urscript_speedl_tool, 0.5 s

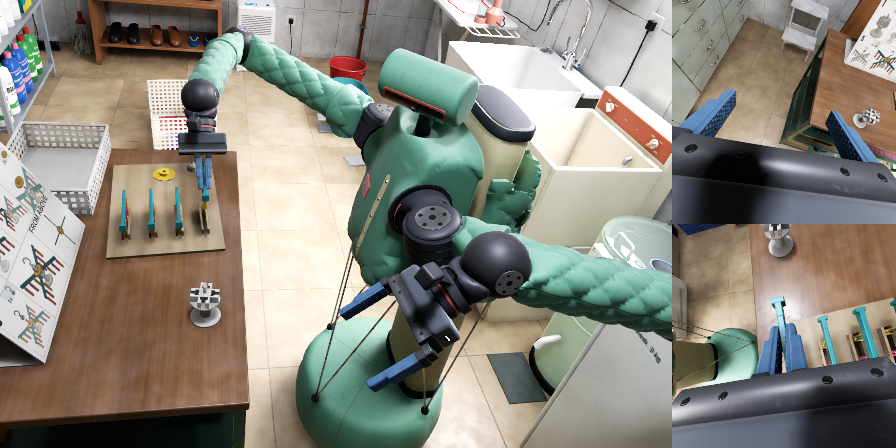R -217 762 1059, 15 78 -61, -97 0 -24, 7. L 113 577 468, -75 62 -22, -29 -2 96, 110. Base. Camera 1770, 8 62 78, 99 -13 0

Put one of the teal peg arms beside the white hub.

speedl(in_tool([0.207, 0.004, 0.053, -0.10, -0.01, 0.14]), a=5) # right
rq_move(254) # right
speedl(in_tool([0.000, -0.001, 0.002, 0.00, 0.00, 0.00]), a=5) # left
rq_move(0) # left
set_base([0.000, 0.000, 0.000])
